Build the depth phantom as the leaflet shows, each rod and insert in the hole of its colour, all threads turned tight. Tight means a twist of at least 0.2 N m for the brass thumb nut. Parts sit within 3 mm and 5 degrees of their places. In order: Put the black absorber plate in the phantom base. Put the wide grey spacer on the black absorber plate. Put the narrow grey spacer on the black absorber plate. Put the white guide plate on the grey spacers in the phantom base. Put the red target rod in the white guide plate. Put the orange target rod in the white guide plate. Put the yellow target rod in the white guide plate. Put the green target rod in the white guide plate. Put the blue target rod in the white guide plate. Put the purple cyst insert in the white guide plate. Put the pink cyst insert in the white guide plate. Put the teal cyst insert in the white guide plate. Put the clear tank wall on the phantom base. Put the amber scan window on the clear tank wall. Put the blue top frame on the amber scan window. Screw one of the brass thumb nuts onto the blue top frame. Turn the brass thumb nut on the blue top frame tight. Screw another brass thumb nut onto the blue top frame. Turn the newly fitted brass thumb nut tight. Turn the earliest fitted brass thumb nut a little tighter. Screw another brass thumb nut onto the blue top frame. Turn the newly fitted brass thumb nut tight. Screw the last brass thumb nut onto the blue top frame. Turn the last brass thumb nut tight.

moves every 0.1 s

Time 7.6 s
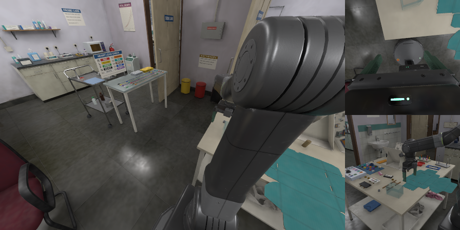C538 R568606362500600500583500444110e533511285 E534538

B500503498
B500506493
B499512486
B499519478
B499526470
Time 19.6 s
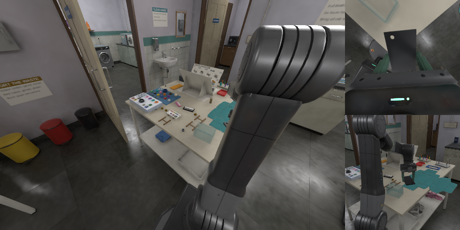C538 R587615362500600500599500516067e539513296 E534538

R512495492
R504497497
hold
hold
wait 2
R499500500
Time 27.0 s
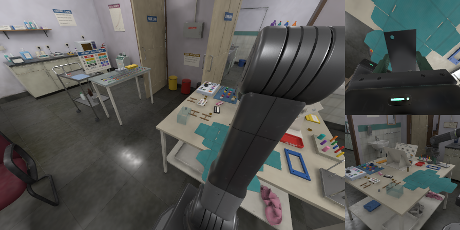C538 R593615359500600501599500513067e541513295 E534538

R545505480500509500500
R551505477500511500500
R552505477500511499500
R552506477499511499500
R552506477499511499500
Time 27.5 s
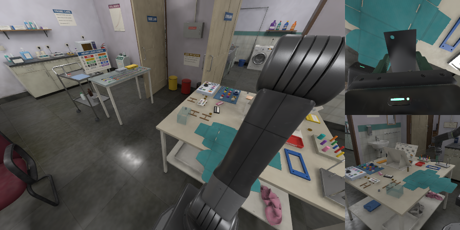C538 R621619346499600500600501492067e553515300 E534538

R553506477500511499500
R552505477500511499500
R552505477500511499500
R552506477500511499500
R552506477500511500500
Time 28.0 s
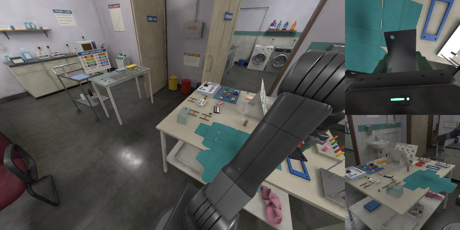C538 R646622335500600501596500474067e570522303 E534538

R551505477499511500500
R551505477499511499500
R551505477500511499500
R551505477500511499500
R551506477500510499500
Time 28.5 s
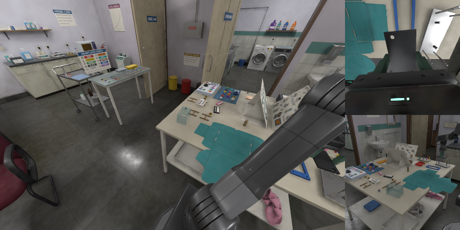C538 R677626322500600500588500453067e590533303 E534538

R550506478500510499500
R550505478500511500500
R550505478500511500500
R549509478500511499500
R539522482500508499500
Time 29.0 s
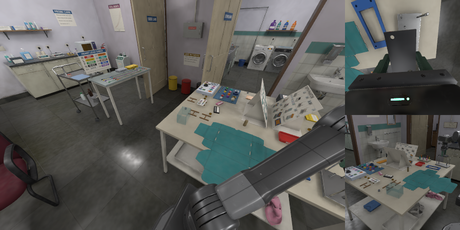C538 R702629311499600500578500438067e611552300 E534538

R526536488500506499500
R513544494
R503542498
R499532500
R498519500
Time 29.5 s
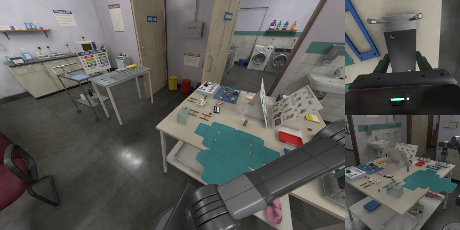C538 R709650308500600500575500434067e620564300 E534538

R498508500
hold
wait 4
R498498500
R498497500
hold
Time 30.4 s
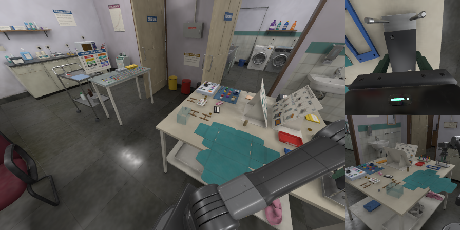C538 R709652308500600500575500434067e620565300 E534538

hold
R499499500
hold
R498503501
R498507501
R498510500
R498511500
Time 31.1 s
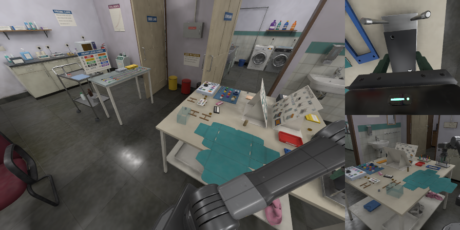C538 R709654308500600500575500434067e621566301 E534538

R499515500
R499518500
R499517500
R498512500
R498507500
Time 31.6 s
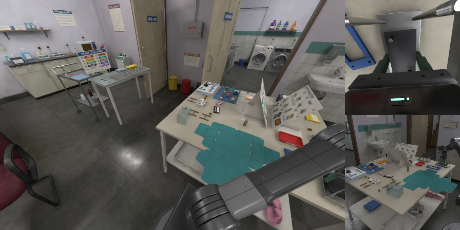C538 R709663308500600500575500434067e623569301 E534538

hold
hold
E498500
E482501
E452503
E418505
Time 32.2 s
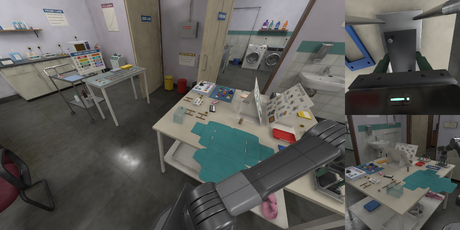C538 R703664322500600500579500439067e618570310 E530538

E393506
R499499499 E385506
E397505
E427504
hold
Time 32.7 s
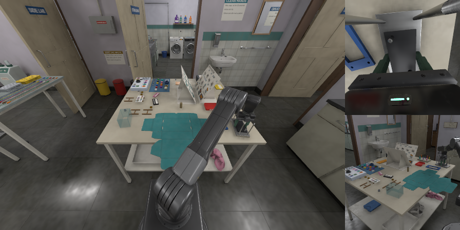C540 R626664414500600500599500488067e559569359 E499540

hold
hold
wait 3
R499499499500500500513
hold
hold
